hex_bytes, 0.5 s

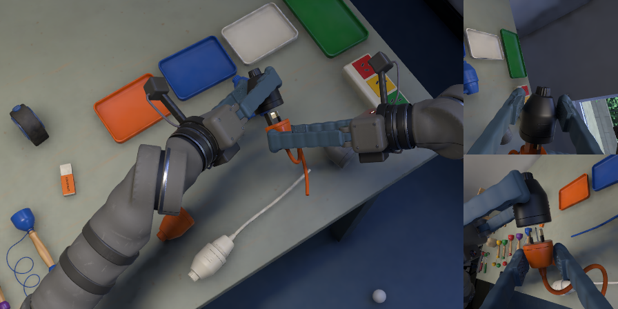R 93 873 386, -87 48 12, 46 71 54, 34. L 51 838 454, 52 41 75, 65 -76 -4, 43. Camera 1118, 1 93 38, 100 -2 0

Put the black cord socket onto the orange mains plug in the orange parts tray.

86C8008268147F8822FFF800800800800800800BB0
